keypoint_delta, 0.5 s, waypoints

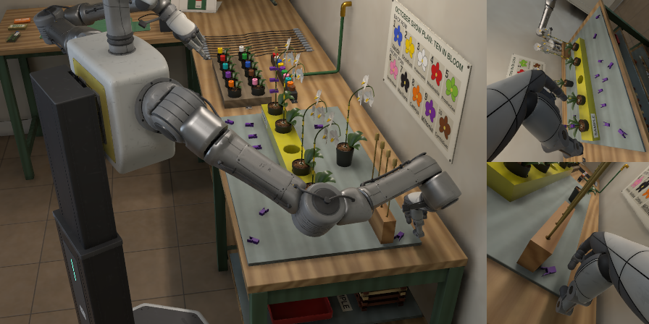R 455 1105 1351, 4 100 2, -12 -1 99, 19, tips 16 26 122, 17 75 123, 7 47 80, -11 43 72. L -175 831 1981, 39 86 31, -62 0 79, 55, tips 11 -2 134, 16 -100 135, 7 -47 80, -11 -44 71. Base. Camera 1163, -1 54 84, 100 2 0

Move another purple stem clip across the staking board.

R502519522489500496487501496t500499500i500500500m499500500r501500500 L499500500497499502503499495t500499500m500500500r500500500 B500500500
